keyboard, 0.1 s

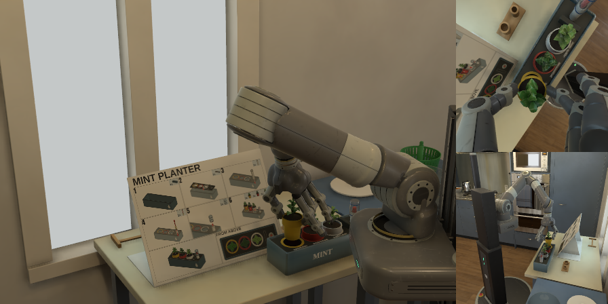R 166 909 1800, 13 97 21, 86 0 -52, 51, tips 0 -38 175, 30 94 176, 0 36 177, -30 102 174. Base. Camera 1060, 0 37 93, 100 1 0

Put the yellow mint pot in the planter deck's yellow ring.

> f8 x15
